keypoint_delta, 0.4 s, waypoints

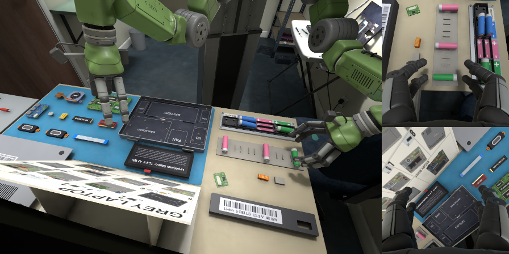R -209 310 337, -17 96 -21, -55 9 83, 126, tips 18 -74 147, 18 74 147, -18 74 147, -18 -74 147. L 334 453 298, -55 83 11, 20 0 98, 73, tips 18 45 146, 18 -45 147, -18 -45 147, -18 45 147. Base. Camera 1337, 0 76 64, 100 -1 0

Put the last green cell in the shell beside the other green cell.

R500500500i500500500 L500530499502500506498500498t500500500i500499500m500500500r500500500 B500500500
